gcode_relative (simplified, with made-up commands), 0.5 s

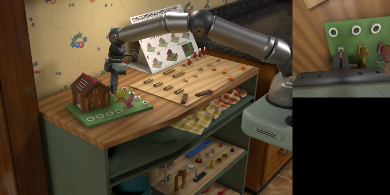R 667 345 52, 4 14 -99, -96 27 0, 4. Base. Camera -483 1436 748, 60 -68 -43, -75 -66 -1

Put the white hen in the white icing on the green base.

G91 G1 X0.4 Y-0.4 Z-6.3 A0.0 B0.0 C0.0 S0.0
